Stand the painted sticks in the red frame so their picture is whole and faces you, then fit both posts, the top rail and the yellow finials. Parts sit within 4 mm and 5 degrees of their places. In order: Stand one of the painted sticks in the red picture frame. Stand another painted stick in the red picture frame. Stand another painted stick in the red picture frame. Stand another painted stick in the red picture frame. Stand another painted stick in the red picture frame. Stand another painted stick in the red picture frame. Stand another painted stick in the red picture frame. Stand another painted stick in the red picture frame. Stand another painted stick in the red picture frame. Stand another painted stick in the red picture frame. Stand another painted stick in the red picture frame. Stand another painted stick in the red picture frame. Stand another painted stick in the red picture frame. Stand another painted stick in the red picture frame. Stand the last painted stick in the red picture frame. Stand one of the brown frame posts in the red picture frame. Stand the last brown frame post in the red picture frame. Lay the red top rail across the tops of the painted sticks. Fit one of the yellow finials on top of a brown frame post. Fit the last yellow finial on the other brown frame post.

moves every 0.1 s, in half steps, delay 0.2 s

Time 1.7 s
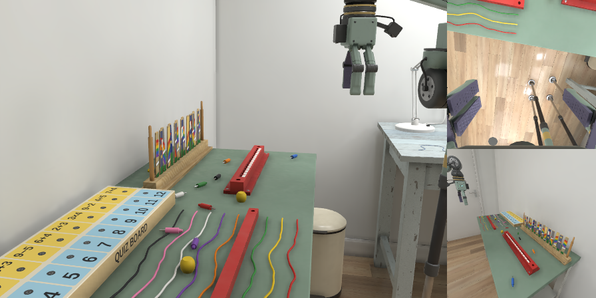C514 R569527479500600500505500600120e652497464

hold
B504502498
B514506492
B527512485
B539518478
B548522473
B553524471
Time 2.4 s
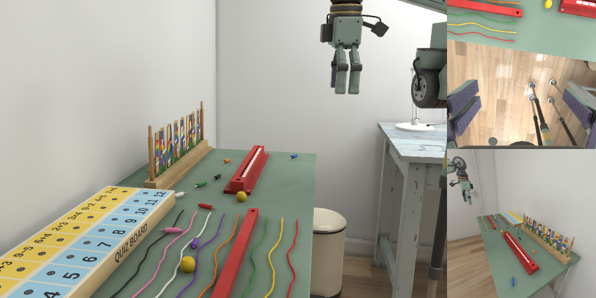C514 R559526481500600500508500600120e645497463

B554524471
B550522473
B543519476
B533515481
B520510488
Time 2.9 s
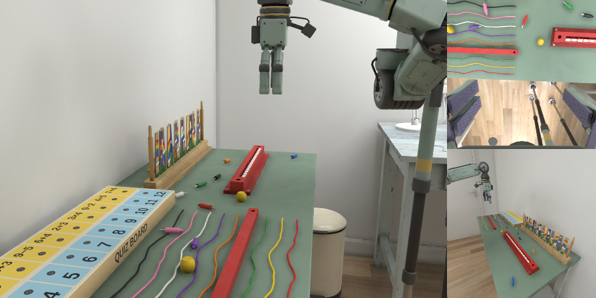C514 R524527487500600500519500598120e608497460

hold
hold
hold
hold
hold
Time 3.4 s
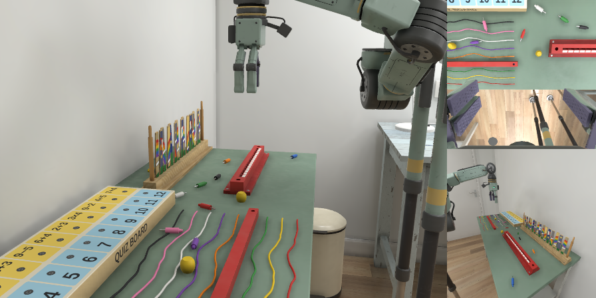C514 R515527489500600500522500598120e595497460

hold
R499500502500500500460
R493502515501500503460
R487502534500500504460
R477504560501500507460
R466506583502500510460e466490511
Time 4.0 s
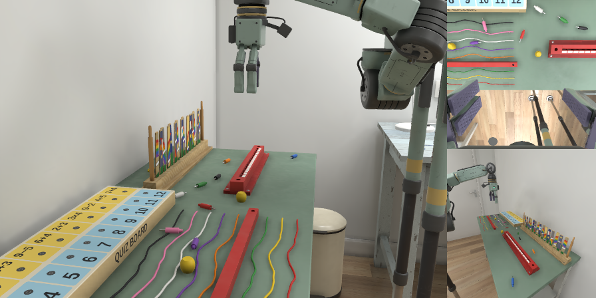C514 R515527490499600500521500598117e595497460

R462506597503500512460e460488515
R461506599504500515460e457488518
R461506599504500515460e442506515
R461506599505500513460e429520516
R460508601505502513465
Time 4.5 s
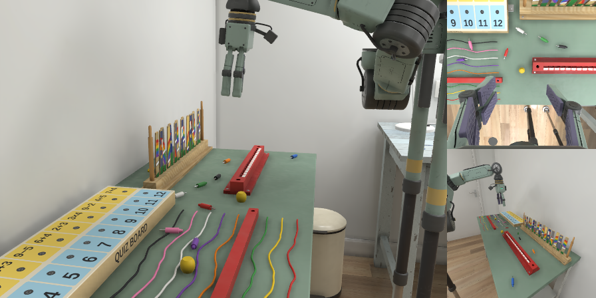C514 R506528512490599502521500598074e585494464

R461508599504500515500
R462506597502500514500e434504533
R460506601502500514500e425514538
R459508598505500513500e432506542
R460506601505500513500e430510547
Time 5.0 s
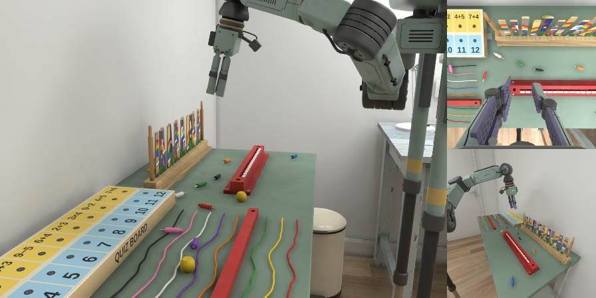C514 R496530539478597504522501598030e566496471

R462504597504500515500e428520551
R460506596504500515500
R461508594503500512500
R465506592503500512500
R472504571504502511500e461508546
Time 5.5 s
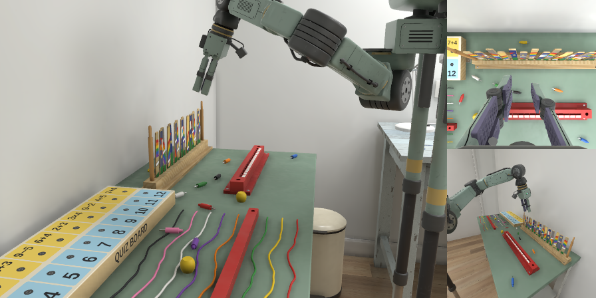C514 R485532566466594507522500598030e547499484

R482502544503500508500e469522530
R491502520e480520515
Re494508504
hold
hold
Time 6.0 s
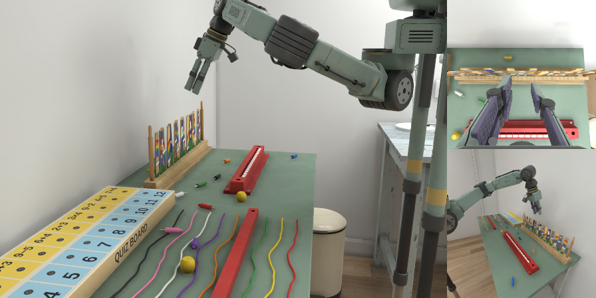C514 R479533582459591509521500598030e537502496

R497500497498506499500
R494504493496514498500
R490508489493524497500
R487510485492532494500
R488510483492536494500
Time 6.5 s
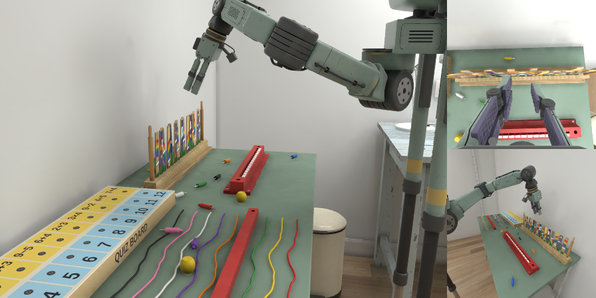C514 R478533581460591510526501596030e537503495

R486512483492536494500
R486512483489536495500
R486512483489536495500e498506499
R486512483490538493500
R488510483490536493500
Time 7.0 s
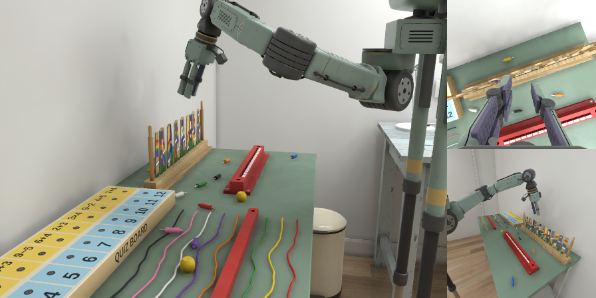C514 R475536577469594514556506583030e536508494

R487512485490536493500
R485512484489536495500
R486512483489538495500
R486510483492538494500
R486510483492536494500e492500512
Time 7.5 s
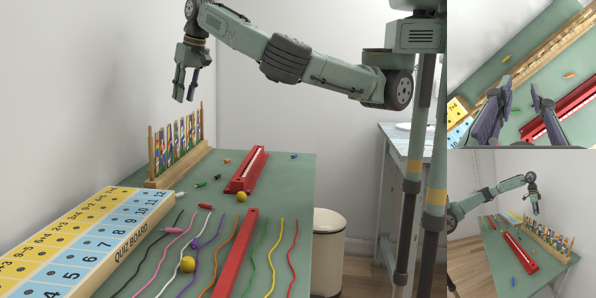C514 R471539573479597514581509558030e534511495

R486512483489536495500
R488512483489536495500
R486510483490536493500
R486510483490536493500
R485512484489538495500e492496518
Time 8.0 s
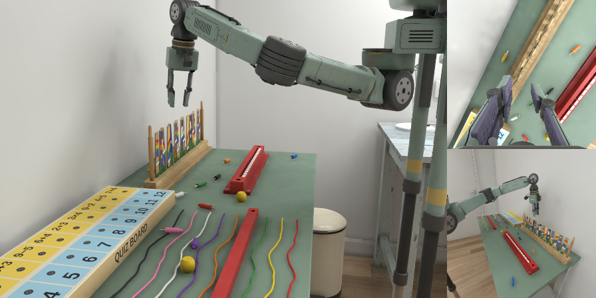C514 R467542568489599510596508526030e532512499

R489514486491536496500e498478514
R489514486491536496500e498478514
R489516486491532496500e496492514
R490526489493526497500e493506510
R493542492496516498500e493518501
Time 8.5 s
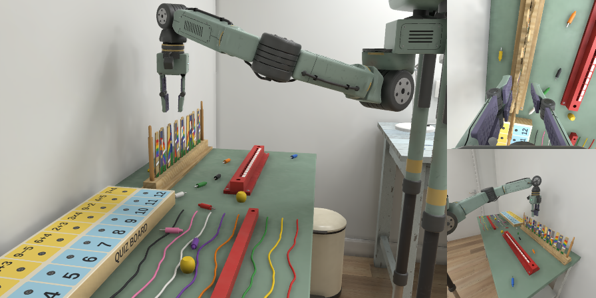C514 R464546563498600504600503491030e530510503

R494556493498506499500e498528490
R497554497e498526490
R500542500
R502522501
R501508498
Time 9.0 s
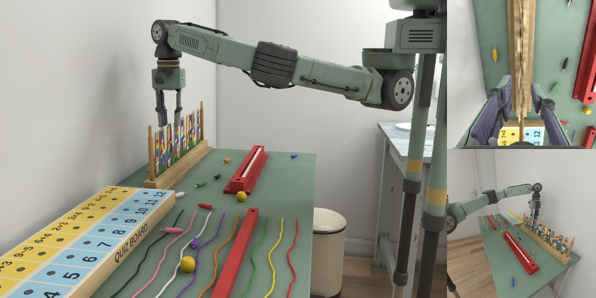C514 R462557561500600500598500478030e529514503

hold
hold
R499500502
R500500504500500500470
hold
hold
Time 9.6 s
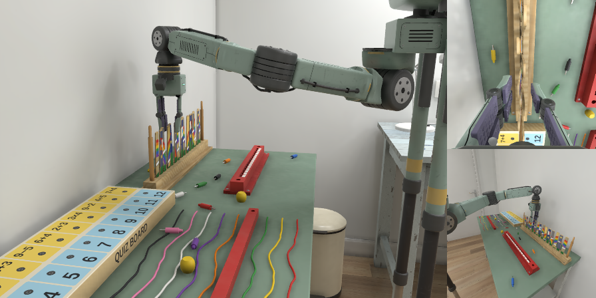C514 R462560561500600500598500478030e529516503

hold
hold
hold
R500498500
R500484500
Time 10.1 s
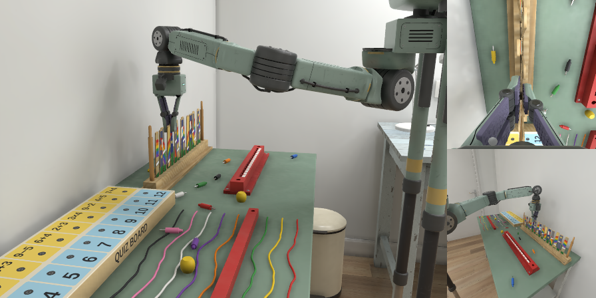C514 R462560562500600500598500478003e529516503

R500466500
R506454501
R516452503
R543468507e515478483
R569486517e521486468
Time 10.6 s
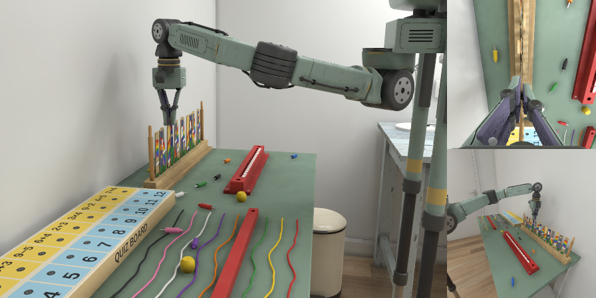C514 R462554562500600500598500478002e529513504

R582498538e516494474
R583502558e506494492
R585504570
R584502572
R582502571
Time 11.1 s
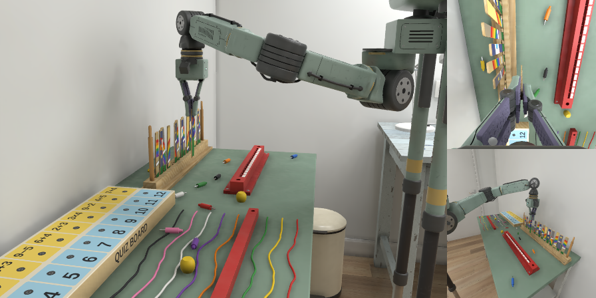C514 R480550569499600500598501478002e533510499

R584504572e491488524
R584504572
R583502573
R583502573
R583504573e485484548
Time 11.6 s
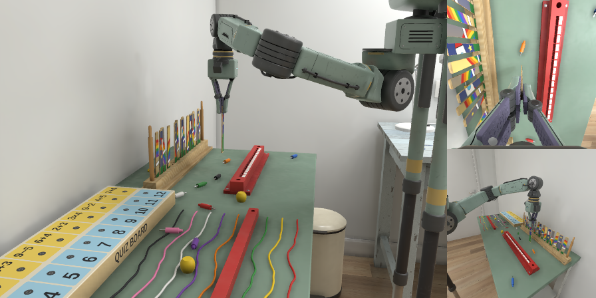C514 R502551588499600500598501478002e530507504

R580504570e487480551
R576502564e487484551
R557502548e490492542
R538500533e494494528
R517500515
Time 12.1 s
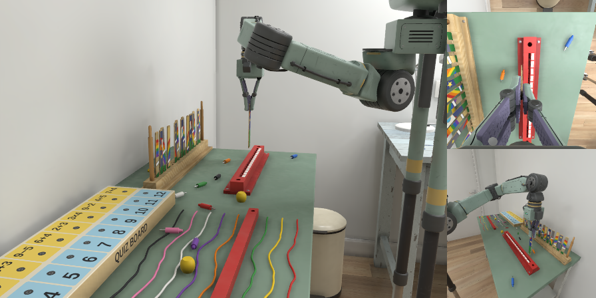C514 R524551607499600500598501478002e526504518

R505500504
hold
hold
R499510502
R500522504
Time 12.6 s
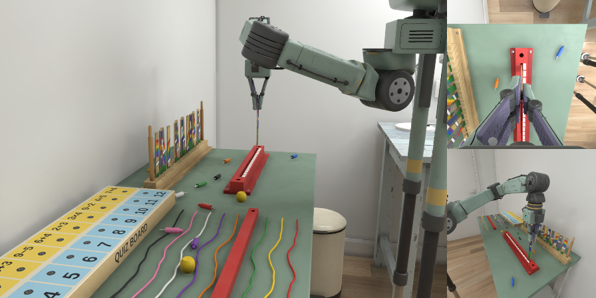C514 R529552611500600500598500478002e526503522

R503530503
R504532500501500503500
R505530498502500505500
R505522498
R503512499501500503500
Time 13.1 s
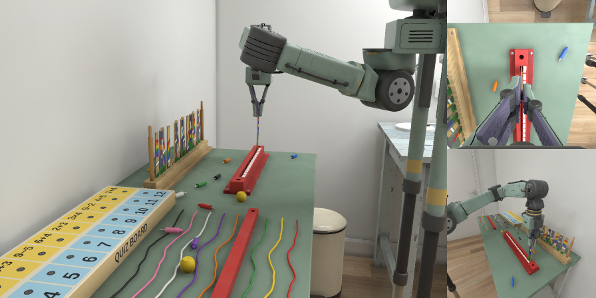C514 R530558612498600500598502478002e525505522

Re503494499
hold
hold
R500500500500500500510
R500500500500500500509
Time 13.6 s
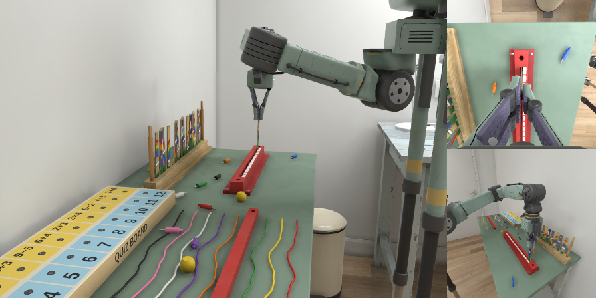C514 R530560612497600501598503478002e525506521

hold
hold
R500498500500500500510
R500484500
R500468500
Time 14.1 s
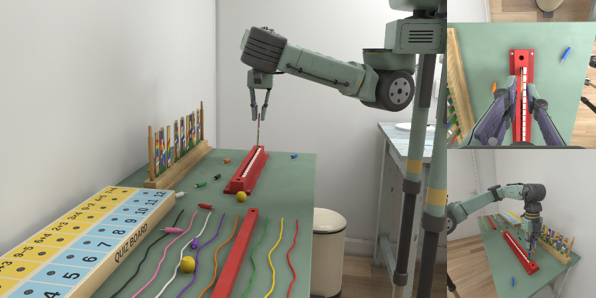C514 R530560612497600501598503478015e525506521

R491456500
R477454498
R447470495498500499500e503490499
R419488494
R400498492499500497500
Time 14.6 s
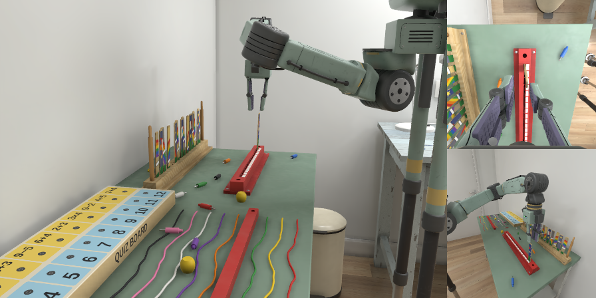C514 R527551611497600501598503478025e526503521

R396500492e495512506
R391500492e494508513
R391500492500500500500e493508519
R392502490e492508527
R392500490500500500500e491508533
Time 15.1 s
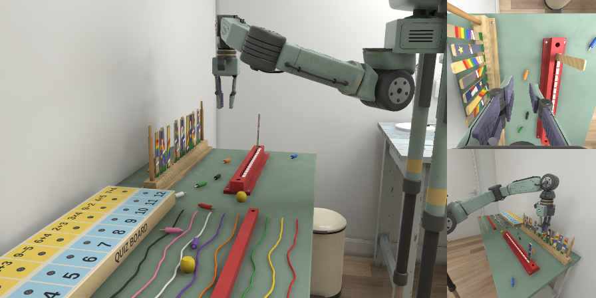C514 R500550609499600501598501478025e524505523

R402500492e491506538
R415506494
R444526496499500502500
R470544499
R487548500
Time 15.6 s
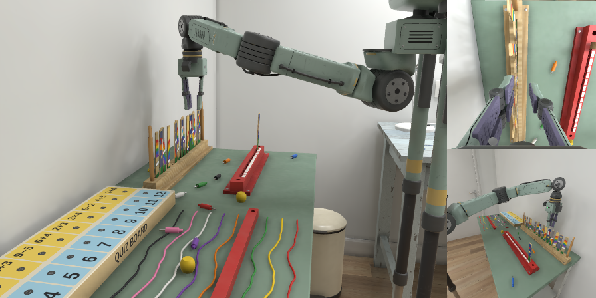C514 R474551607501600500598499478025e522508532

R497538501
R502522501
hold
R500500500
hold
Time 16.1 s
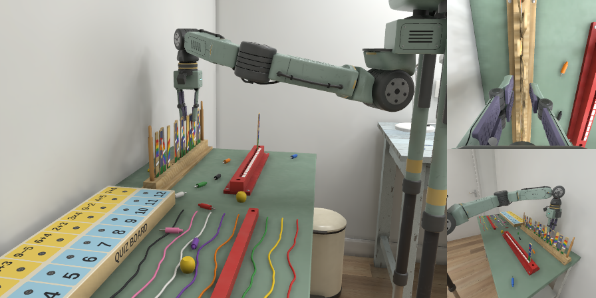C514 R472560607500600500598500478025e521513532

R500500500500500500475
R500500500
hold
hold
hold
hold
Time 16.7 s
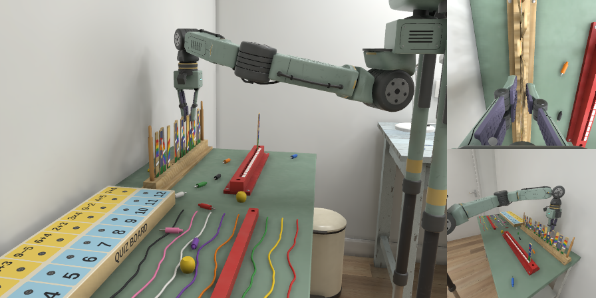C514 R472560607500600500598500478010e521514532

hold
hold
R500498500
R500486500
R500470500e505478503
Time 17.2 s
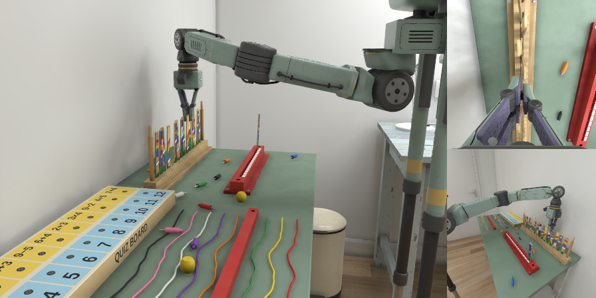C514 R472560607500600500598500478002e521514532

R504456500
R513450501
R535464501
R563484498
R583498496e509490456
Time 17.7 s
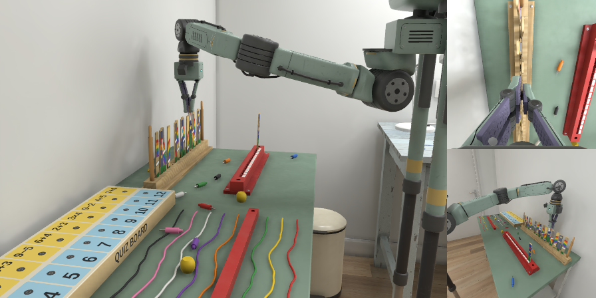C514 R473552607500600500598500478002e522509533

R594502497e511488457
R602502498e510490463
R602504498e509496467
R600506498e509496471
R602506498e508494477
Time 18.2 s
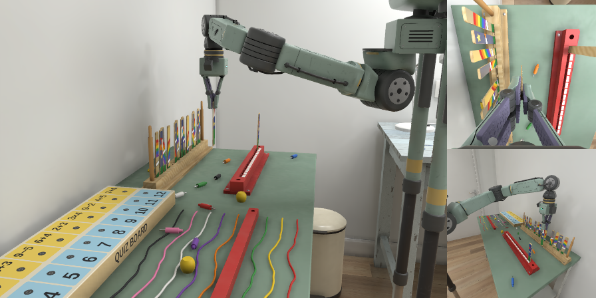C514 R495550607499600500598501478002e524506522

R600504498e508492484
R591502498e506494487
R569504499e504496491
R545504499
R522502499
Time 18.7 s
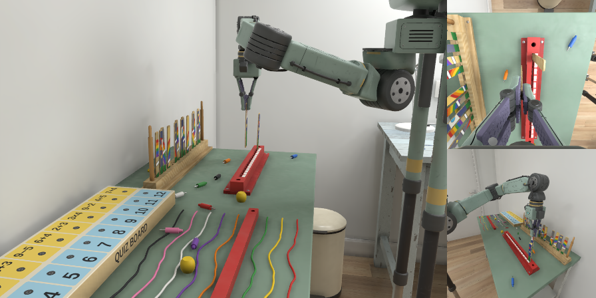C514 R522551606499600500598501478002e527504516

hold
hold
hold
R501510503
R502520505
